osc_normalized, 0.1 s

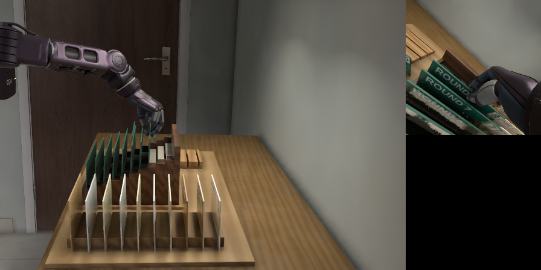R 554 -293 183, 1 0 -100, 100 -1 1, 0, tips 12 34 104, 20 45 105, 6 45 105, -9 36 47, -19 35 42. Base. Camera 567 -1555 521, 10 96 -26, 100 -9 4

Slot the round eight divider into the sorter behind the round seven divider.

[0.006, -0.001, 0.002, 0.000, 0.000, 0.000, 0.99, -0.002, -0.026, 0.010, 0.003, 0.016, 0.008, 0.003, 0.010, 0.002, 0.000, 0.000, 0.000, 0.000, 0.000, 0.000, 0.000, 0.000, 0.000]
